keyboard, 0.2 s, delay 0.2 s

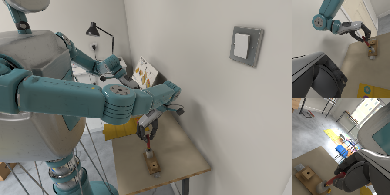R -34 499 564, -6 100 -4, -93 -7 -36, 7, tips 15 35 124, 24 57 126, 7 58 125. L -100 430 777, 7 100 -4, -88 8 47, 0, tips 21 -44 80, 17 -48 124, 6 -44 74. Base. Camera 1353, -4 47 88, 100 8 0

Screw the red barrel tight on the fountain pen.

R> s1 e24 x7 thumb 1 7 -3 index 0 -4 -1 middle 0 -4 -1
